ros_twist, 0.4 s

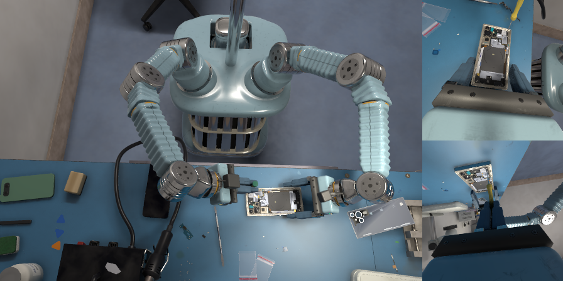R 581 35 99, -9 82 -57, -99 -10 1, 8. L 601 157 23, 4 -74 -67, -100 -6 0, 77. Camera 754 -78 930, -34 0 -94, -3 100 1

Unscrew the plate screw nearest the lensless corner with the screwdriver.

right_twist: {linear: {x: -0.003, y: -0.001, z: 0.013}, angular: {x: 0.01, y: -0.01, z: -0.69}}
right_gripper: {position: 0.000}
left_twist: {linear: {x: 0.000, y: 0.000, z: 0.000}, angular: {x: 0.00, y: 0.00, z: 0.00}}
left_gripper: {position: 0.067}
